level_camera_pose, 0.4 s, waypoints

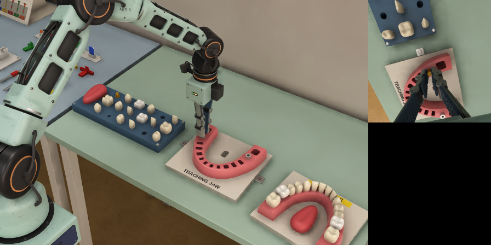R 62 926 1090, 0 100 0, 57 0 82, 11. Base. Camera 1002, 1 64 77, 100 -1 0
R516731522500600500557500582011 B500500500

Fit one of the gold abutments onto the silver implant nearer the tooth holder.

R515731523500600501558499582026
